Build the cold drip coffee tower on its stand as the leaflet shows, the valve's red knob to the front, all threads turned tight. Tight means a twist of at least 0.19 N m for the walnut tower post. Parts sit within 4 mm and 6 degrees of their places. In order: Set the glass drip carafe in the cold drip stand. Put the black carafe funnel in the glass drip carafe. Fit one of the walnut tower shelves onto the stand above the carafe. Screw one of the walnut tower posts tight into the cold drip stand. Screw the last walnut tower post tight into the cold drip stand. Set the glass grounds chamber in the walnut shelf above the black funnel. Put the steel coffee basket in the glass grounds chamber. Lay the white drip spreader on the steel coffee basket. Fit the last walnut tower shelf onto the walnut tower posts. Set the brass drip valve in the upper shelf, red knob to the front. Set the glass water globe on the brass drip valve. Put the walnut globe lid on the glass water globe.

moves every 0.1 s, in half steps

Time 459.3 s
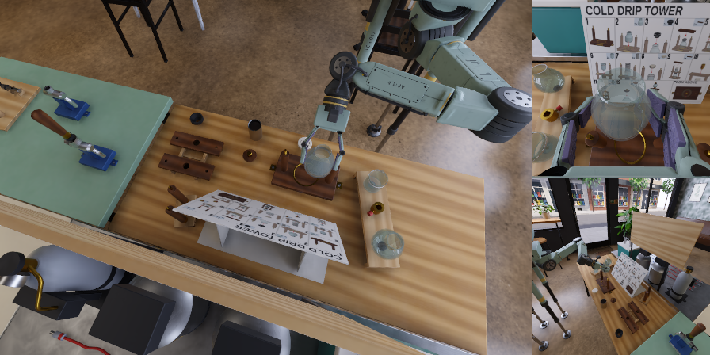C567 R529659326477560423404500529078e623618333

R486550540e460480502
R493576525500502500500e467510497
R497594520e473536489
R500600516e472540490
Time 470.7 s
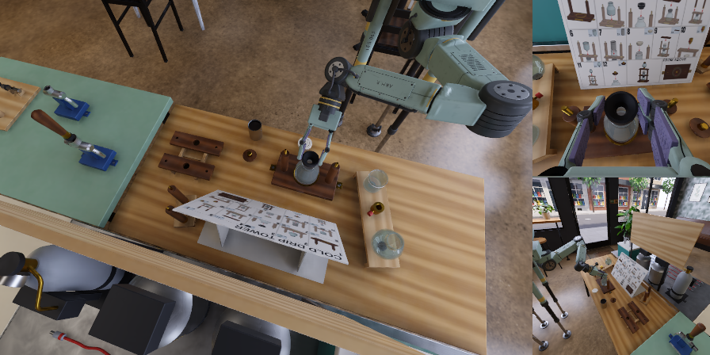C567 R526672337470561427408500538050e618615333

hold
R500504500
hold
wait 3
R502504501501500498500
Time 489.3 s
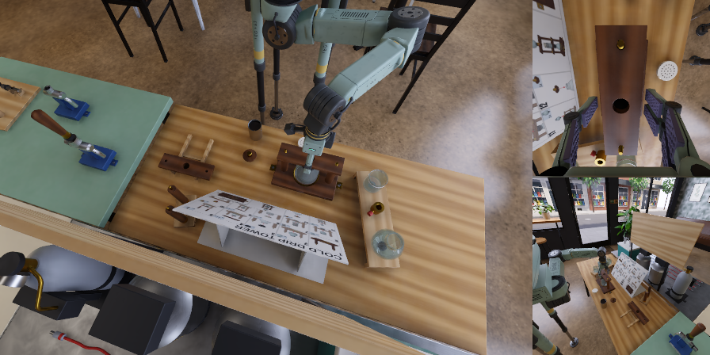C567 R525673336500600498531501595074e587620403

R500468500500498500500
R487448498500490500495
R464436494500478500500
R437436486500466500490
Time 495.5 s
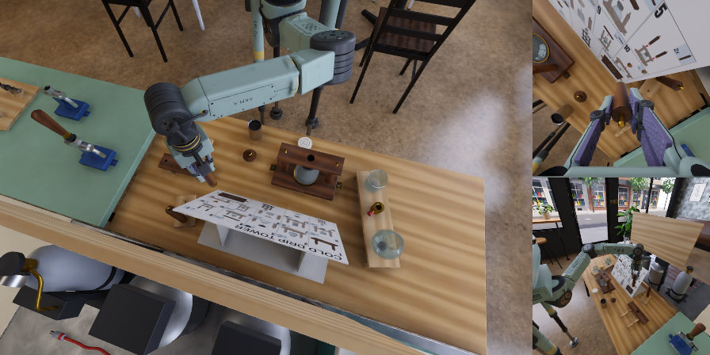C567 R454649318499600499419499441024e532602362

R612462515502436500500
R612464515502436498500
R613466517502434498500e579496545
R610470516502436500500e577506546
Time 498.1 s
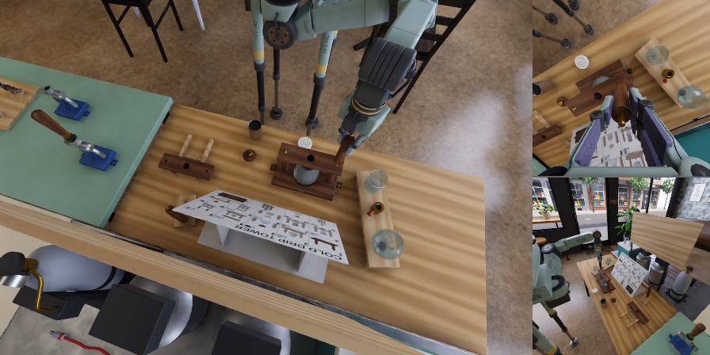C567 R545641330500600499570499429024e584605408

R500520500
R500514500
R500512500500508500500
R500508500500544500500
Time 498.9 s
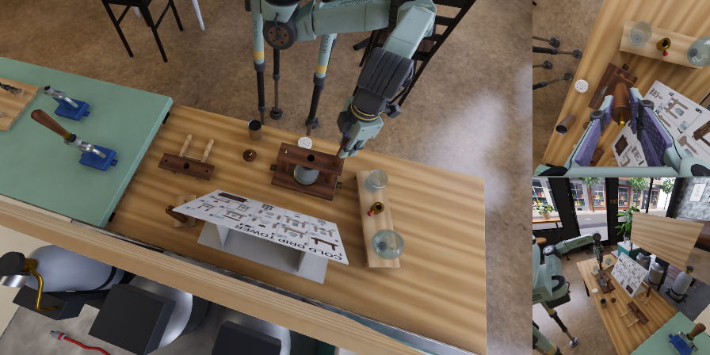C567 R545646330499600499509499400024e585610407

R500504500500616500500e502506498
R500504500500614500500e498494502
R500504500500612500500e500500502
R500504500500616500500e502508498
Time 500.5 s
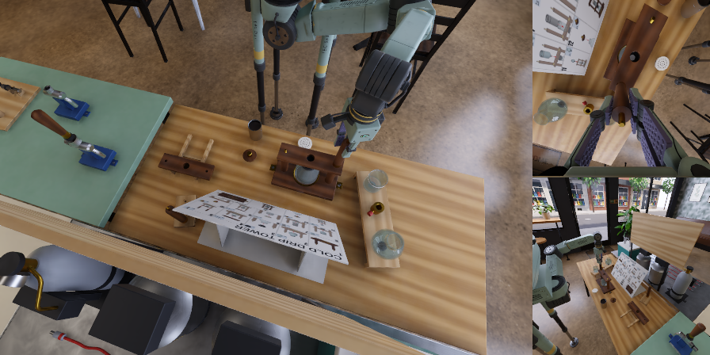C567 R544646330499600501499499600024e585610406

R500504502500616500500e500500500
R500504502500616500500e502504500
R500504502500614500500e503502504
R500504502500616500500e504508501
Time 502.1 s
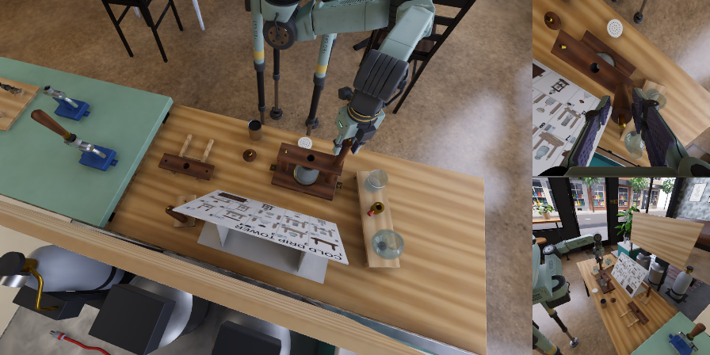C567 R544646330500600500593500537034e585608408

R502496498500394502500e495482507
R502500498500388500500e497490505
R500500500500388500500e499492504
R500500500500388500500e500498502
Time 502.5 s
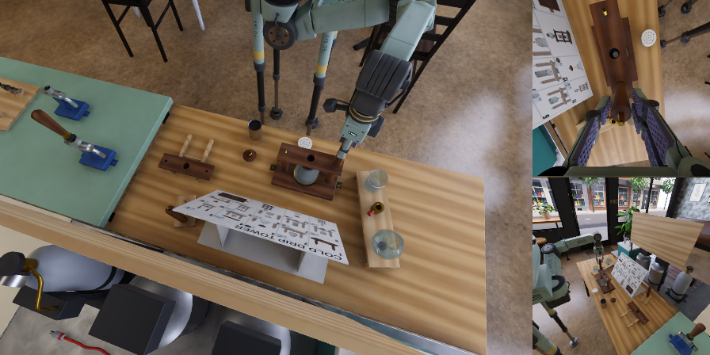C567 R545646330500600500541500591034e584604409

R500500502500388500500e500500502
R500502500500390500500e502508498
R500500500500388500500
R500500500500390500500e502504498
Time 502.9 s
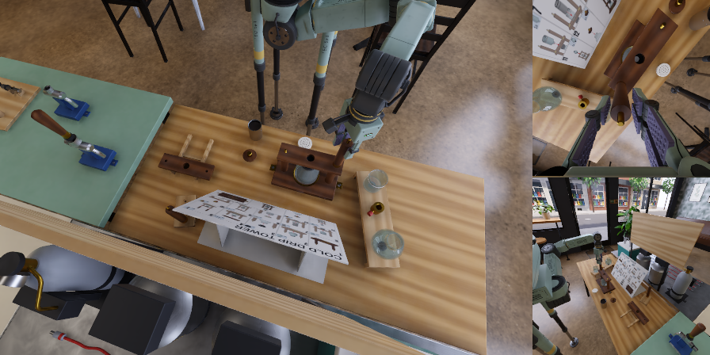C567 R545646330500600500473500596034e584604409

R500500500500390500500
R500500500500388500500e504510497
R500500500500390500500
R500500500500390500500e500502498
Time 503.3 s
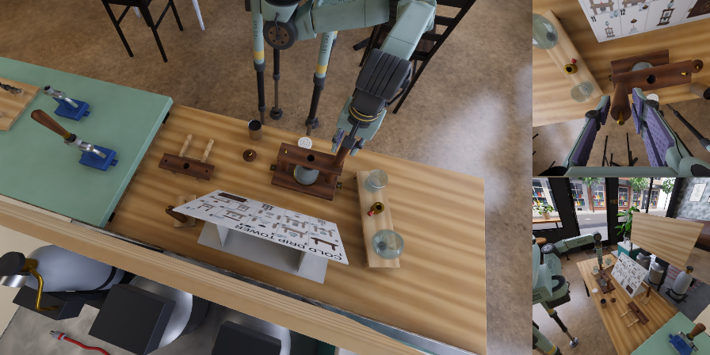C567 R544646330500600500408500540034e584605409

R500500500500388500500e500498500
R500500500500388500500e502506498
R500500500500388500500e500502500
R500500500500388500500e498496500
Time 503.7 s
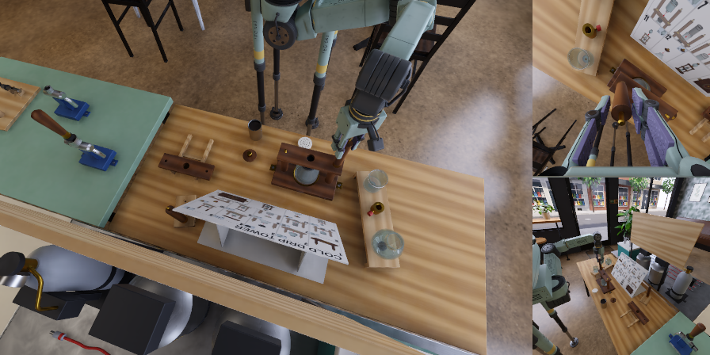C567 R545646330500600500407500462034e584605409

R500500500500390500500e500500500
R500500500500390500500e500500500
R500500500500388500500e502506498
R500500500500390500500
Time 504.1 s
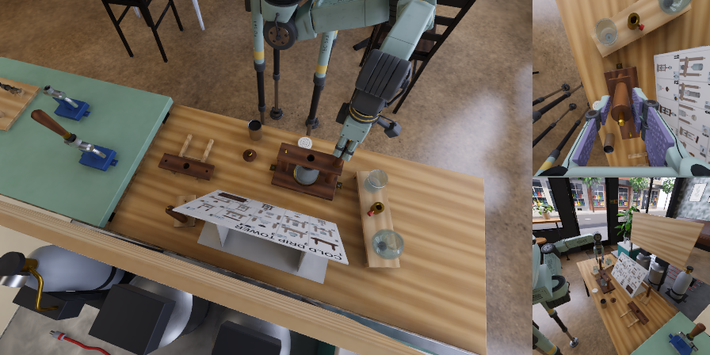C567 R545646330500600500461500408034e584605409

R500500500500390502500e502504500
R500500500500388500500e500498500
R500500500500388500500e500500500
R500500502502396500479e498496500
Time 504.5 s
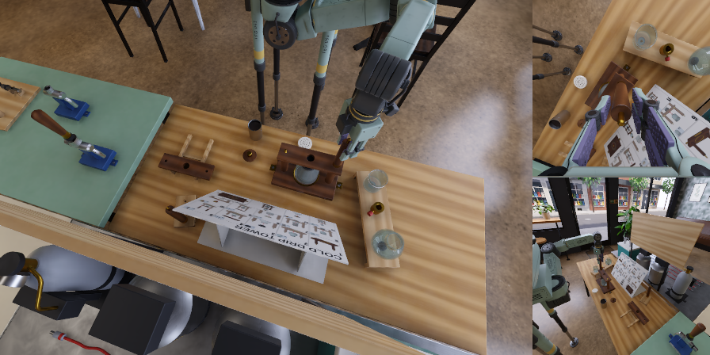C567 R545646330500600500529500404034e584604409

R500500500500434500500
R500500498500472500500
R500500500
hold
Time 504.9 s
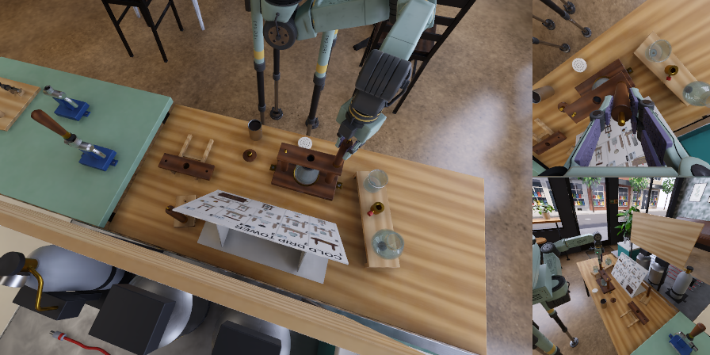C567 R545646330500600500564500423025e584603409

hold
hold
hold
R500500500500544500500
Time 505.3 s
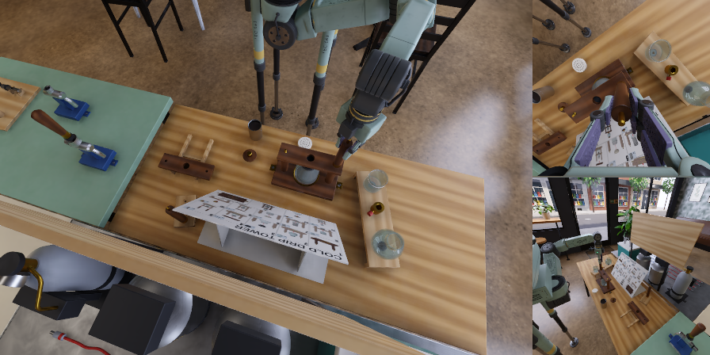C567 R545646330500600500564500423024e584603409

R500500500500590500500
R500500500500610500500e511544482
R500500500500610502500e507524491
R500500500500614502500e502508498
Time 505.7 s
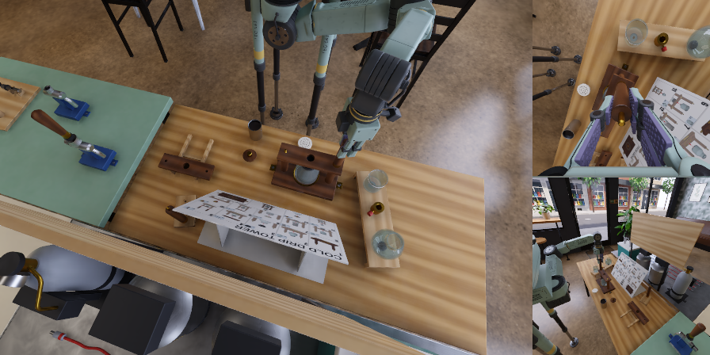C567 R545646330500600500509500400024e585610407

R500500500500612500500e502506500
R500500500500610500500e500500500
R500500500500610500500
R500500502500612500500e498494502
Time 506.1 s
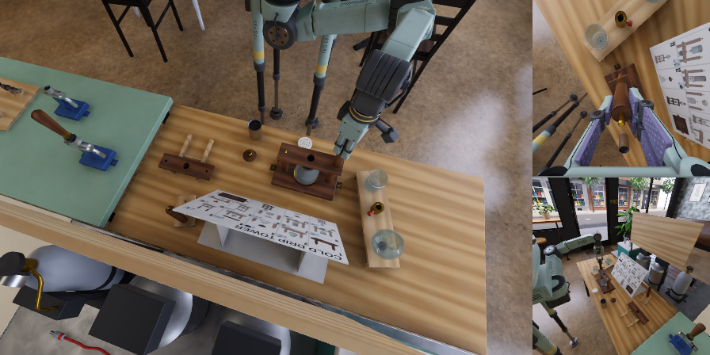C567 R545646330500600500427500431024e585610406

R500500502500614500500
R500500502500612500500e500498502
R500500502500612500500e500498500
R500500502500614500500e500500500
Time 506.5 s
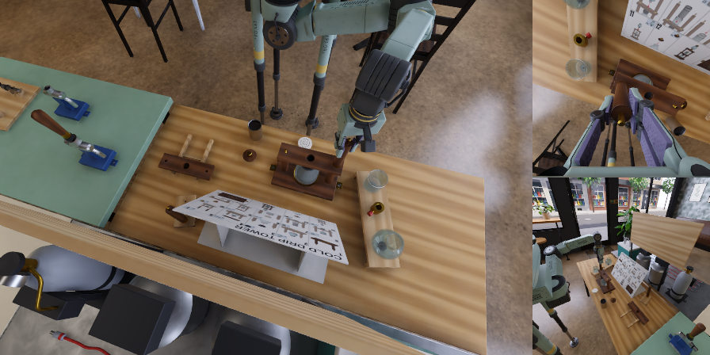C567 R545646330500600500400500504024e585610407

R500500502500614500500e498496500
R500500502502610500500
R500500502500610500500e498496500
R500500502500612500500e500500500
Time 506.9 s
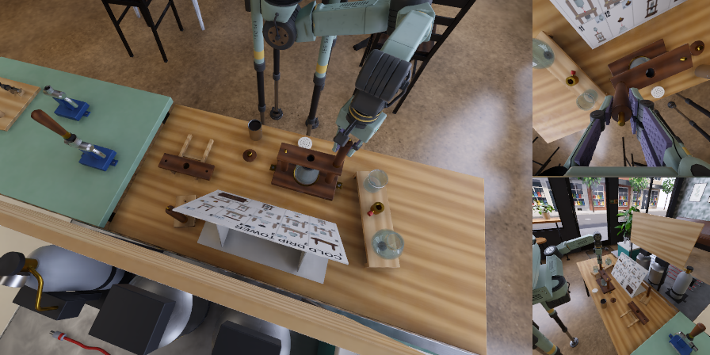C567 R545646330500600500433500574024e585610407

R500500502500616500500e500498502
R500500502500614500500e500500498
R500500502500612500500e500502498
R500500502500612500500e498494500
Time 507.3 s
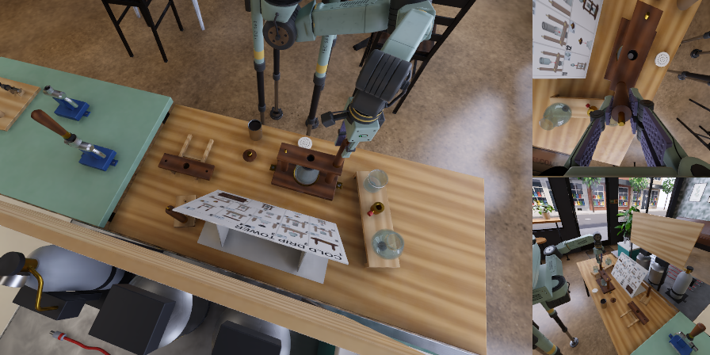C567 R544646330499600500508500600024e585610407

R500500502500614500500
R500500502500612500500e500498502
R500500502500612500500e500502500
R500500502500614500500e500498502
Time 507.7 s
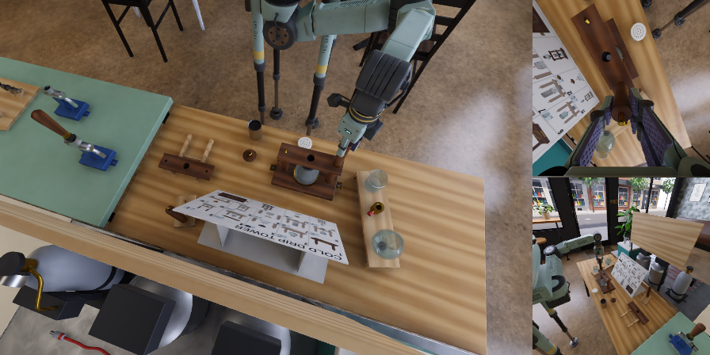C567 R544646330500600500577500563024e585610407

R502500502500606500500e500498502
R500500502500568500500
R500500500500526500500
hold
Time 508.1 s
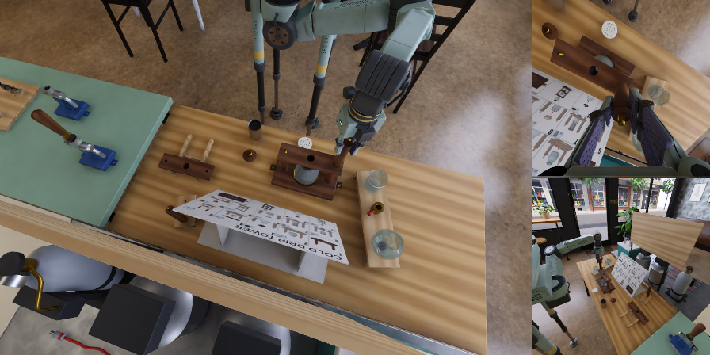C567 R544646330500600500598500518024e585610407

hold
R502500502500500500511
hold
R500500500
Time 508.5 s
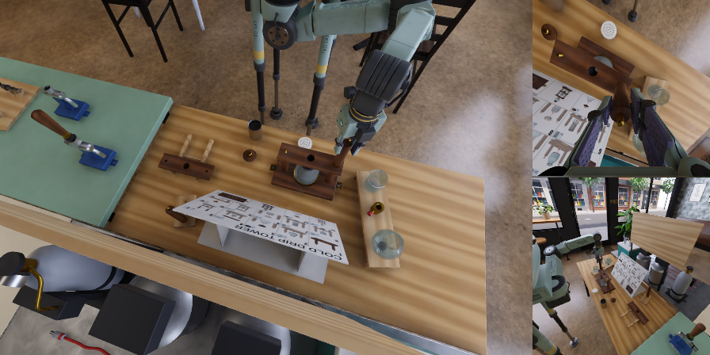C567 R545646330500600500598500517032e585610407

hold
R500500498500492500500
R500500500500454500500
R500500500500414500500
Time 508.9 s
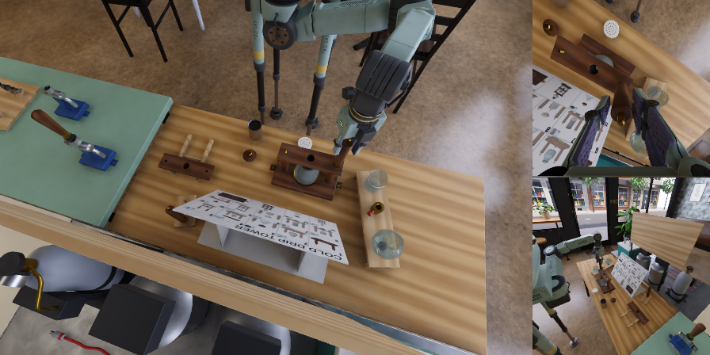C567 R545646330500600500597500522035e585609407

R500500500500392500500
R500500500500388500500e495484507
R500500500500386500500
R500500500500390500500e500498502
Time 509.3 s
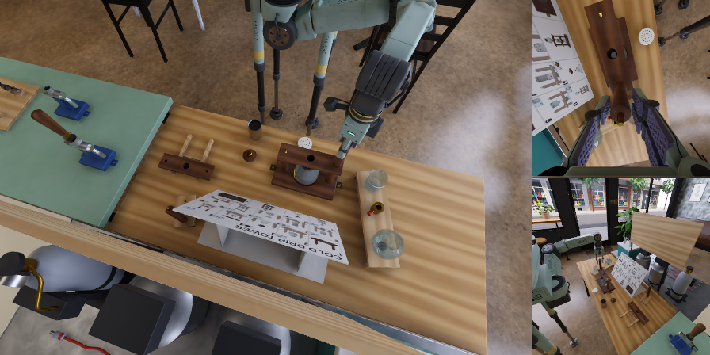C567 R545647330500600500546500589035e584605409

R500498500500388500500e500498500
R500500500500388500500e502506498
R500500500500388500500e500502500
R500500500500386500500e498494502
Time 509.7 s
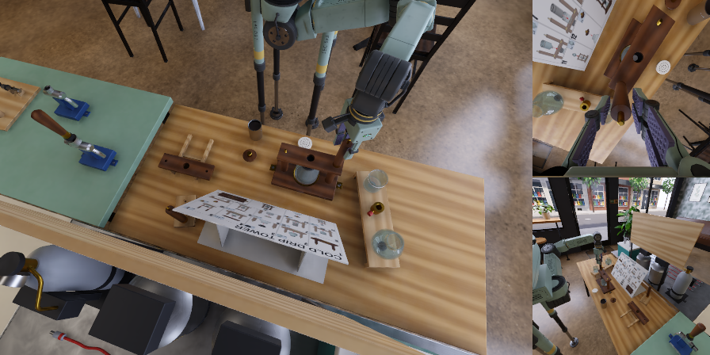C567 R545646330500600500479500598035e584605409

R500500500500388500500e500498500
R500500500500386500500e500500500
R500500500500388500500e502506498
R500500500500388500500e500500500
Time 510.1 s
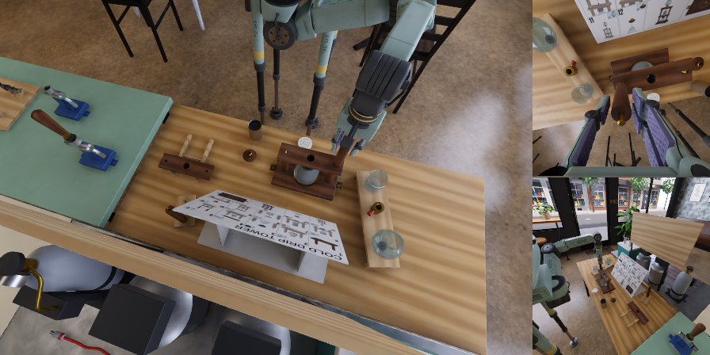C567 R545646330500600500415500552035e584605409

R500500500500388500500e502504498
R500500500500388500500
R500500500500388500500e500502500
R500500502500388500500e498496500
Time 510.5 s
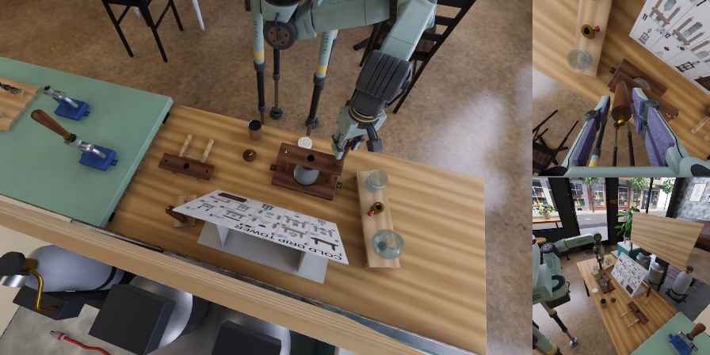C567 R545646330500600500406500465035e584604409

R500500500500388500500e503510495
R500500500500386500500
R500502500500388500500e501508496
R500500500500386500500
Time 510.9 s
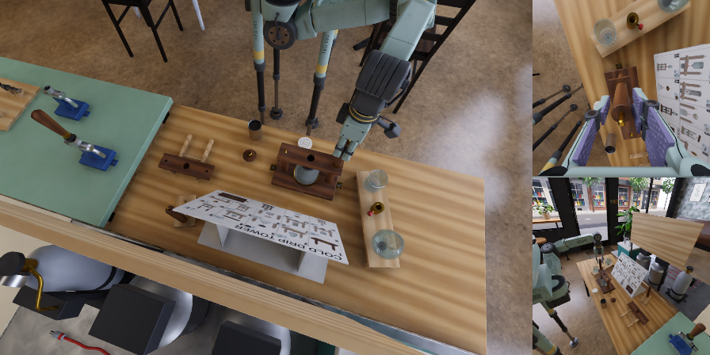C567 R545646330500600500460500409035e584604409

R500500500500386502500e500502498
R500498500500388500500e500500500
R500500500500386500500e500502498
R500500500502396500500e500500498
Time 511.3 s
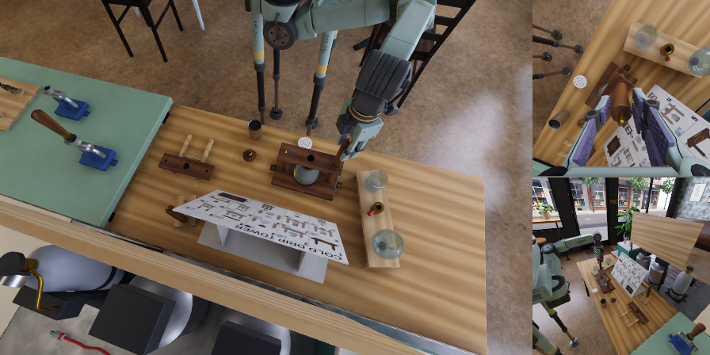C567 R545646330500600500539500408035e584604409

R500500500500434500500
R500500500500474500500
hold
R500500500500500500478
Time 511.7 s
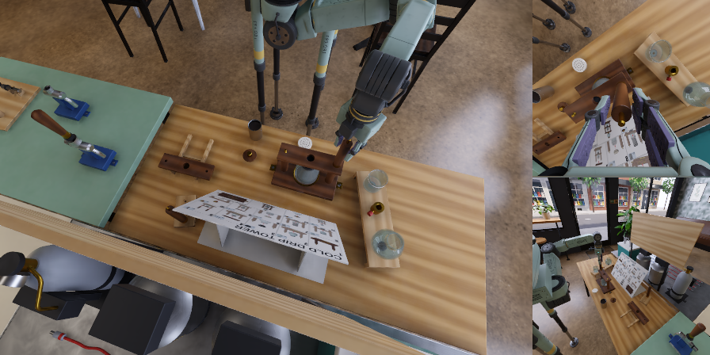C567 R545646330500600500564500424035e584604409

hold
hold
hold
hold
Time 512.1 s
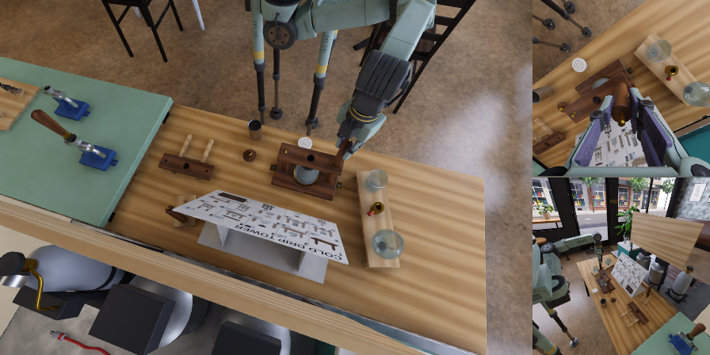C567 R545646330500600500564500423025e584604409

hold
hold
hold
R500500500500544500500e507522491
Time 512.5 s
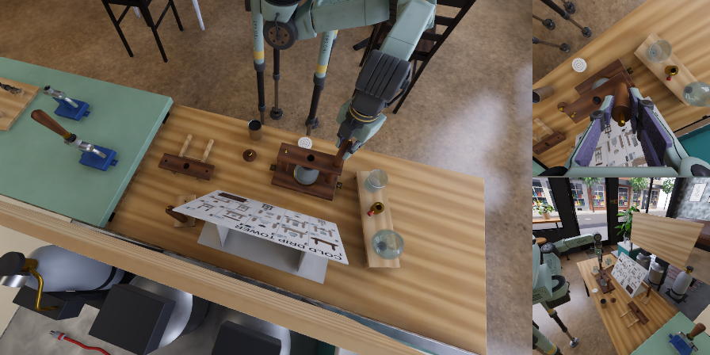C567 R545646330500600500564500423024e584604409

R500500500500590500500
R500500500500612500500
R500500500500612502500e503518491
R500500500500612502500e502508498
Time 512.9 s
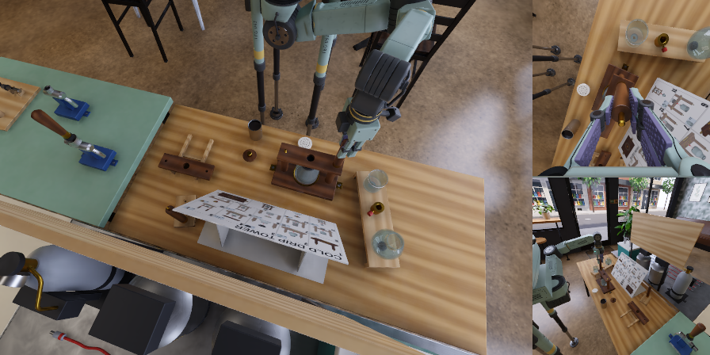C567 R545646330500600500500500400024e585610407

R500500500500614500500e502506498
R500500500500612500500e500498500
R500500500500610500500
R498500502500614500500e498494502
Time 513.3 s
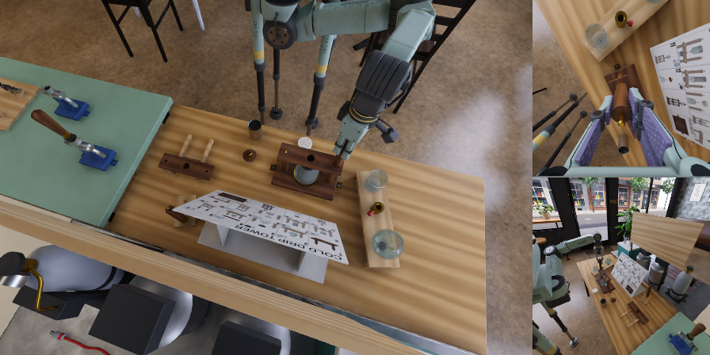C567 R545646330500600500428500431024e585611406

R498500502500614500500
R500500502500614500500e498496502
R500500502500612500500e498494502
R500500502500614500500e500500500
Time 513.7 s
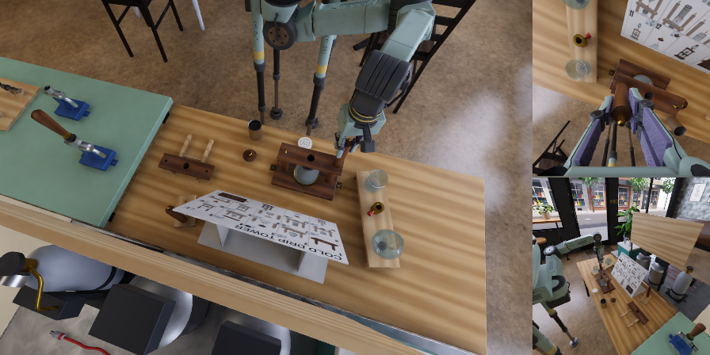C567 R545646330500600499400500505024e585610407

R500500502502610500500e500498500
R500500502502612500500
R500500502500612500500e498494500
R500500502500612500500
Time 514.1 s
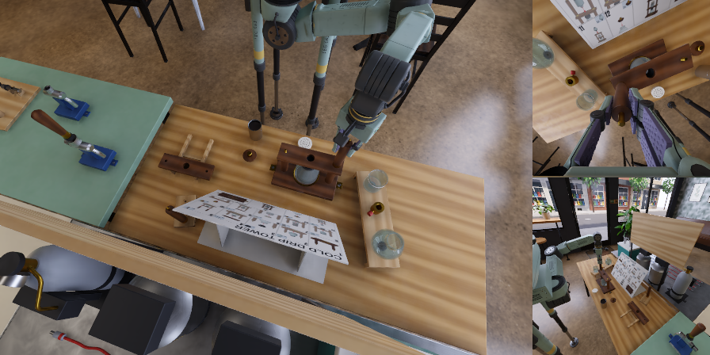C567 R544646330500600500433500574024e585611406

R500500502500614500500e498494502
R500500502500614500500e500498502
R500500502500612500500e500500500
R502500502500614500500e500498500
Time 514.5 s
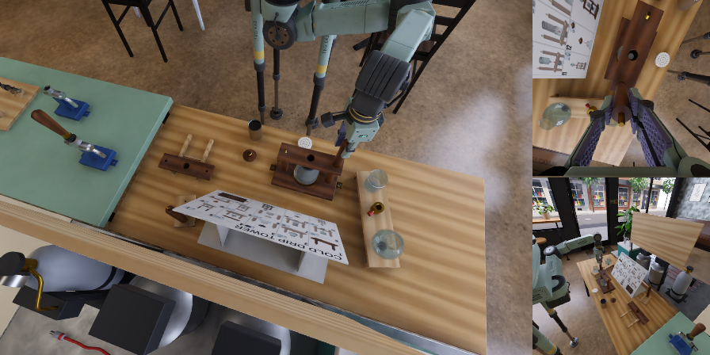C567 R544647330499600500507500600024e585610406

R502500502500614500500
R502500502500612500500e501498504
R502500502500612500500e500500502
R502500502500614500500e498494502
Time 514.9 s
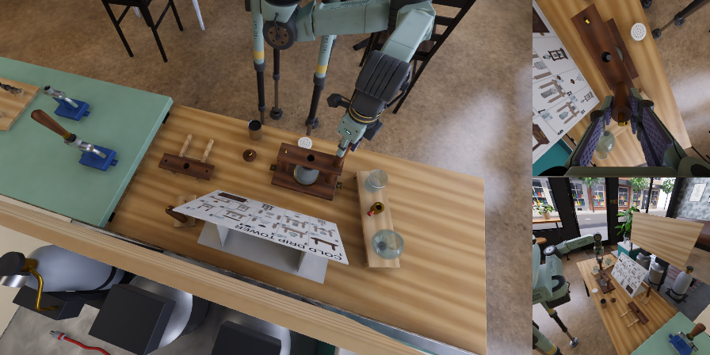C567 R544647330499600500577500563024e585610406

R502500500500604500500e500498502
R502500500500566500500
R502500500500526500500
hold
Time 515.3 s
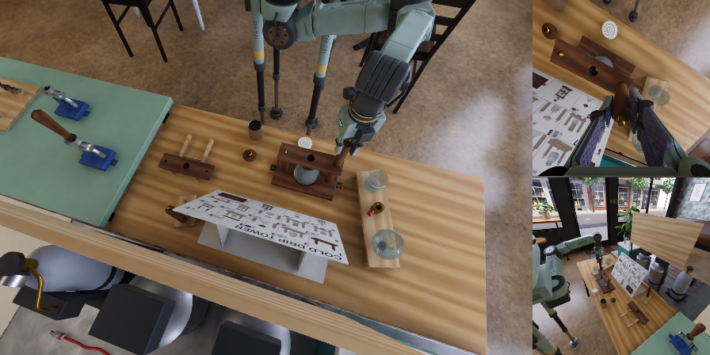C567 R544647330500600500598500518024e585610406

hold
R502500500500500500511
hold
R500500500
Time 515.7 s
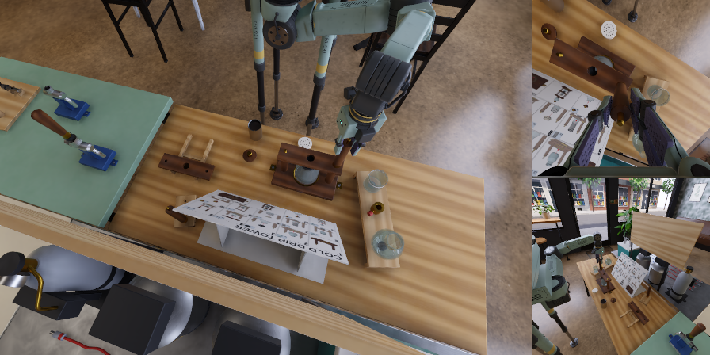C567 R545647330500600500598500518029e585610406

hold
R498500500500492500500
R500500500500456500500
R500500500500414500500
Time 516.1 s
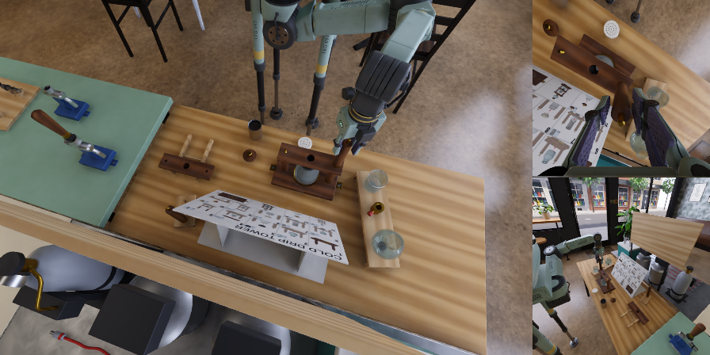C567 R544647330500600500596500529035e585610407

R500500500500390500500e491460518
R500500500500386500500e494474511
R500498500500388500500e497490505
R500500500500386500500e502506500
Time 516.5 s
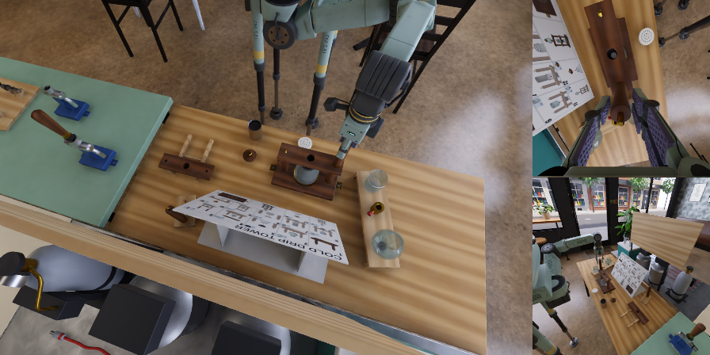C567 R545647330500600500555500584035e584605409

R500500500500388500500e500502500
R500500500500388500500e498494502
R500500500500386500500e500498500
R500500500500388500500e500500500
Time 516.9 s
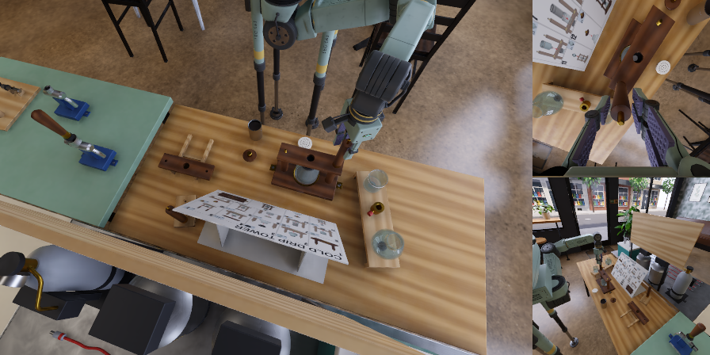C567 R545646330500600500469500595035e584604409

R500500500500386500500e502506498
R500500500500386500500e500500500
R500500500500388500500e502504498
R500500500502388500500
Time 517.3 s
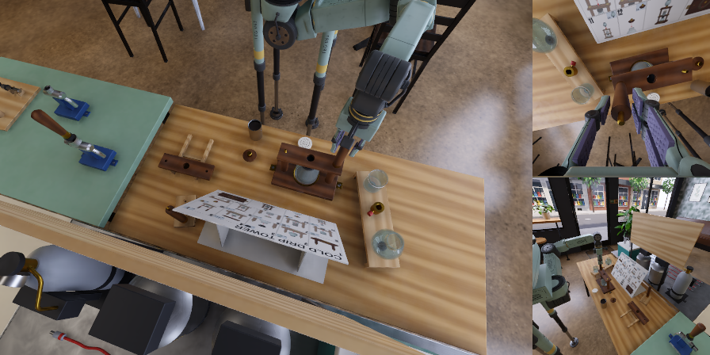C567 R545646330500600500410500544035e584605409

R500500500500386500500e500502498
R500500500500388500500e500500502
R500500500500388500500e504510497
R500500500502386500500e500500500
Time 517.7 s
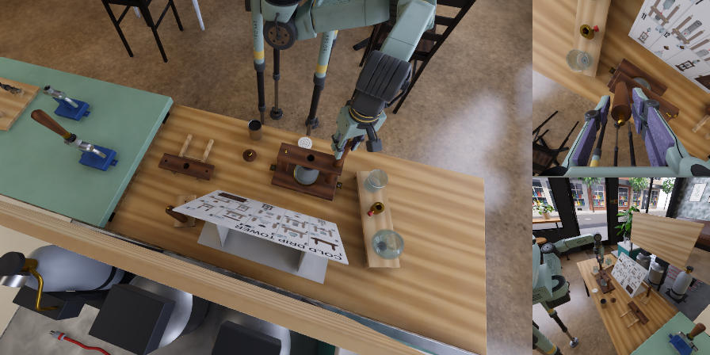C567 R545647330500600500406500466035e584604409

R500500500500386500500e502508498
R500500500500386500500e498496502
R500500500500386500500e500500500
R500500500502386500500e498494500
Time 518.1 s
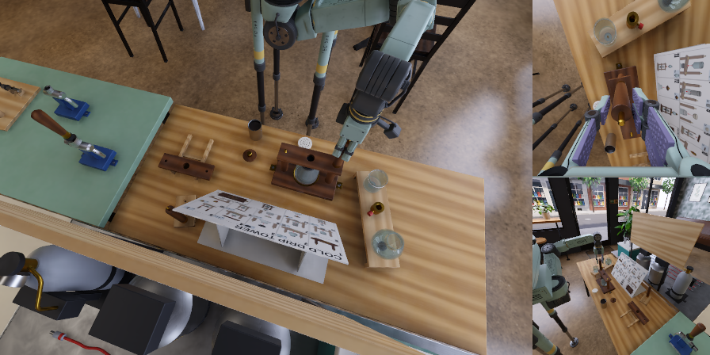C567 R545646330499600500460500408035e584605409

R500502500500388500500e502504498
R500500500500386500500e500500500
R500500500500388500500e500500500
R500500500502394500500
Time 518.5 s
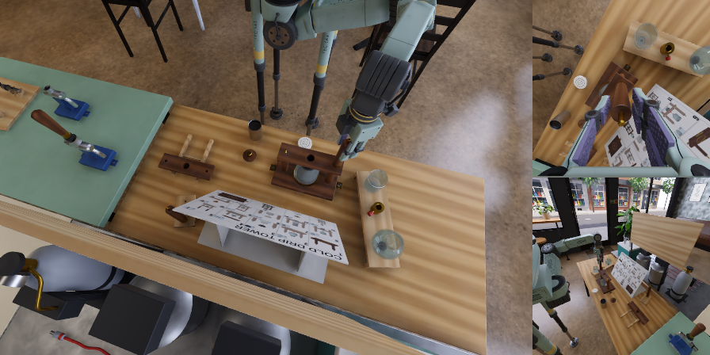C567 R545647330500600500538500407035e584605409

R500500500500430500500
R500498500500472500500
hold
R500500500500500500478
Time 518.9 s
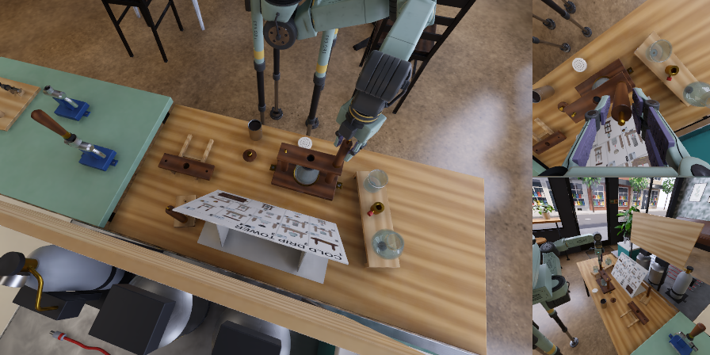C567 R545646330500600500564500423035e583602410

hold
hold
hold
hold
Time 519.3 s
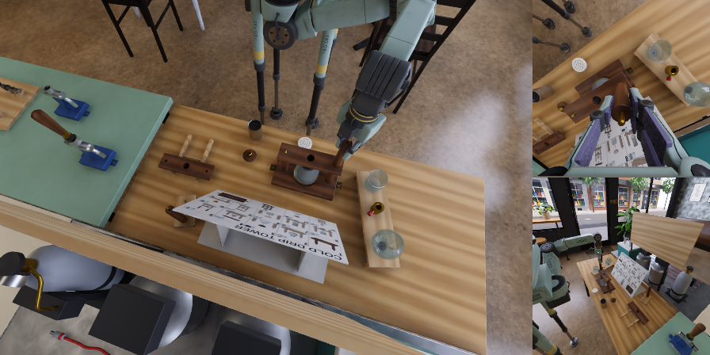C567 R545646330500600500564500424024e583602410

hold
hold
hold
R500500500500546500500e507522491
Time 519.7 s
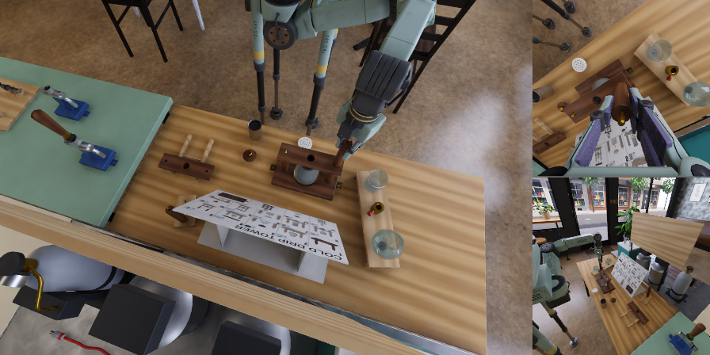C567 R545647330500600500564500424024e583602410

R500500500500590500500
R500500500500612500500
R500500500500612500500
R500500500500610500500e503514495
